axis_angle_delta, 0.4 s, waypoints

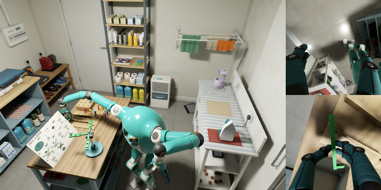R 327 -760 895, -1 1 -100, -87 49 1, 5, tips 0 -11 145, 12 11 147, -12 11 147. L 321 420 1130, 0 0 -100, 0 -100 0, 126, tips 0 75 145, 12 -74 147, -12 -74 147. Base. Camera 856 784 2201, -61 -54 -58, -66 75 -2

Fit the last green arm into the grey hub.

right position: 0.0 0.1 2.3; rotation: 0.93 0.21 -0.29 0.1; gripper: 0.0; thumb: 0.0 1.3 -0.6; index: 0.0 -1.0 -0.4; middle: 0.0 -1.0 -0.4
left position: 0.9 -0.6 0.1; gripper: 12.2; thumb: 0.0 -0.8 0.0; index: 0.0 0.9 0.0; middle: 0.0 0.9 0.0
base: 0.0 0.0 0.0
